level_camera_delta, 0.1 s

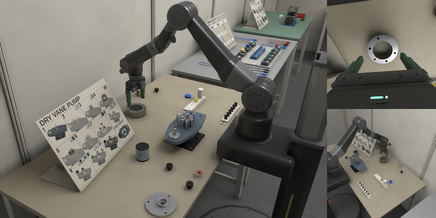R -132 716 1390, 0 100 0, 51 0 86, 110. Base. Camera 799, 1 48 88, 100 -1 0

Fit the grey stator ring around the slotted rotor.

R498502502500499500500 B500500500
